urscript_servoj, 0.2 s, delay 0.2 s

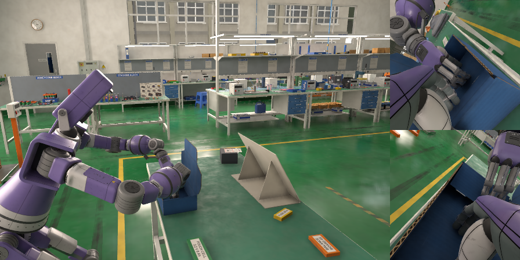R joints 97 31 -71 78 96 -67 -54, 548 -42 17, 1 0 -100, -3 100 0, 58, tips 16 10 124, 21 85 125, 4 81 125, -13 83 122. L joints 87 46 -57 97 89 -55 -60, 566 102 61, 37 -11 -92, 1 99 -11, 44, tips 15 -12 124, 21 -73 126, 4 -70 125, -12 -69 122. Torso joints 346. Base. Camera 332 -1288 691, 25 94 -24, 97 -26 -2
servoj([1.6862, 0.5334, -1.2316, 1.3694, 1.6828, -1.1635, -0.9369]) # right
rq_move(100) # right
set_thumb([0.016, 0.010, 0.124]) # right
set_index([0.021, 0.085, 0.125]) # right
set_middle([0.004, 0.081, 0.125]) # right
set_ring([-0.013, 0.083, 0.122]) # right
servoj([1.5113, 0.8067, -1.0019, 1.6960, 1.5543, -0.9518, -1.0472]) # left
rq_move(137) # left
set_thumb([0.015, -0.012, 0.124]) # left
set_index([0.021, -0.073, 0.126]) # left
set_middle([0.004, -0.070, 0.125]) # left
set_ring([-0.012, -0.069, 0.122]) # left
set_torso([0.346])
set_base([0.000, 0.000, 0.0000])

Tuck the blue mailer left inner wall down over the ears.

servoj([1.6661, 0.5275, -1.2390, 1.3472, 1.6800, -1.1541, -0.9614]) # right
rq_move(104) # right
set_thumb([0.016, 0.012, 0.124]) # right
set_index([0.021, 0.084, 0.126]) # right
set_middle([0.004, 0.083, 0.125]) # right
servoj([1.3829, 0.8771, -0.9536, 1.7700, 1.5495, -0.7702, -1.2227]) # left
rq_move(200) # left
set_thumb([0.016, -0.021, 0.124]) # left
set_index([0.021, -0.066, 0.124]) # left
set_middle([0.004, -0.067, 0.125]) # left
set_ring([-0.012, -0.064, 0.122]) # left
set_base([0.000, 0.000, 0.0001])
